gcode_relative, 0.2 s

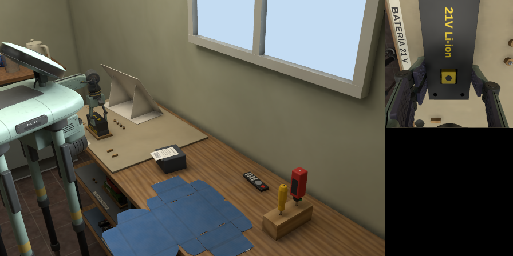R 538 201 100, 0 -1 -100, 96 -29 0, 59. Base. Camera -576 -1372 980, 69 57 -45, 62 -78 -3

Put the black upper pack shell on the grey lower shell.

G91 G1 X0.1 Y0.0 Z-1.0 A0.0 B0.0 C0.0 S69.4
